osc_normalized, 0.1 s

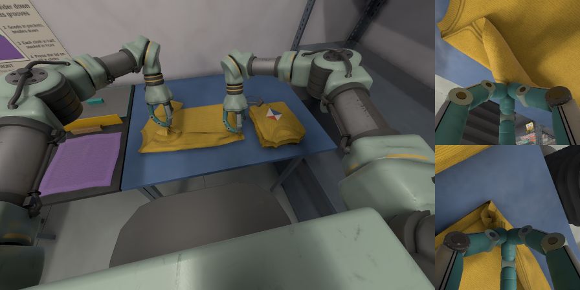R 498 -173 56, -41 0 -91, -46 86 21, 0, tips 0 -8 143, 5 3 142, -7 5 142. L 551 92 96, -34 0 -94, 83 -46 -30, 0, tips 0 8 143, 6 -4 143, -4 -3 142. Base. Head -12 54. Camera 99 -15 551, 57 -12 -82, -20 -98 0

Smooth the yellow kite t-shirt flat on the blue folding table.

[-0.021, -0.002, -0.002, -0.005, 0.005, 0.001, 0.79, 0.000, 0.000, 0.000, 0.000, 0.000, 0.000, 0.000, 0.000, 0.000, -0.024, 0.004, -0.018, -0.003, 0.012, 0.000, 0.76, 0.000, 0.000, 0.000, 0.000, 0.000, 0.000, 0.000, 0.000, 0.000, 0.000, 0.000, 0.000, 0.000, 0.000]
